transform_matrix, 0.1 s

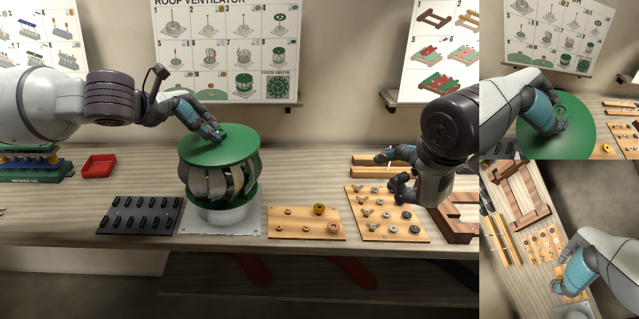R 779 -318 198, 64 60 -47, -11 -54 -83, 25, tips 21 26 153, 22 89 155, 9 54 92. L 757 69 232, 37 -62 -70, -87 -50 -1, 21, tips 22 -30 153, 22 -87 155, 9 -56 79. Base. Camera 196 -264 574, 75 36 -55, 41 -91 -3
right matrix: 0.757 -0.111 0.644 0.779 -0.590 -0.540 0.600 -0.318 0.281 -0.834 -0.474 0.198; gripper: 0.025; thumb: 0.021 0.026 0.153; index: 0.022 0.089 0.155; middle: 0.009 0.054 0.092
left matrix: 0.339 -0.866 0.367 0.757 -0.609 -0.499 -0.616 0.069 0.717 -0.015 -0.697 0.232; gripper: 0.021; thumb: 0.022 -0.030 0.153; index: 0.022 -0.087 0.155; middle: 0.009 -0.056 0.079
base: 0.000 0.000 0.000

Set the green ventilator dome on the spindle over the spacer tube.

right matrix: 0.757 -0.111 0.644 0.779 -0.590 -0.540 0.600 -0.318 0.281 -0.834 -0.474 0.199; thumb: 0.021 0.027 0.153
left matrix: 0.339 -0.866 0.367 0.758 -0.609 -0.500 -0.616 0.069 0.717 -0.015 -0.697 0.227; gripper: 0.006; thumb: 0.024 -0.051 0.148; index: 0.025 -0.066 0.150; middle: 0.009 -0.056 0.078
